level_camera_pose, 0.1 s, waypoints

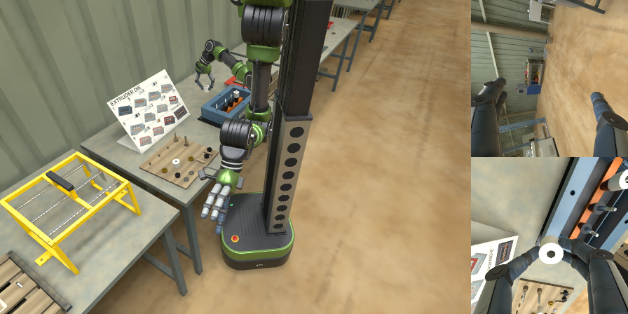R -167 816 1469, 6 100 -6, 100 -6 -6, 25, tips 0 -21 145, 12 21 146, -12 22 146. L -47 600 401, -27 34 -90, 10 94 33, 126, tips 0 75 145, 12 -74 147, -12 -74 147. Base. Camera 1846, 1 68 73, 100 -1 0
R458704617506600494600494494025t500500500i500500500m500500500 L488650350473534410510594533126t500500500i500500500m500500500 B500500500

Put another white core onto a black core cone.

R480705625504600495590495456011t500511496i500492498m500488496
